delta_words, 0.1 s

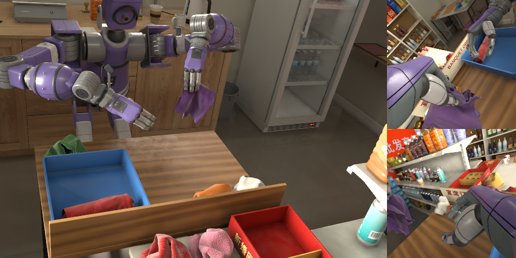R -48 676 1150, 59 60 54, 69 -3 -72, 30, tips 15 24 124, 21 69 126, 4 69 125, -13 70 122. L 78 601 1259, 4 100 -1, 11 1 99, 0, tips 14 -37 126, 22 -52 126, 3 -51 127, -13 -48 122. Base. Camera 927, 8 52 85, 99 -16 0

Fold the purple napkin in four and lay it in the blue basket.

R left 2 away 11 tipaway 4 cw 5 tipright 3 open 1t500500500i500501500m500500500 L left 1 up 12 near 3 ccw 8 tipleft 1t503474491i498513495m502508496r500500500 B500500500
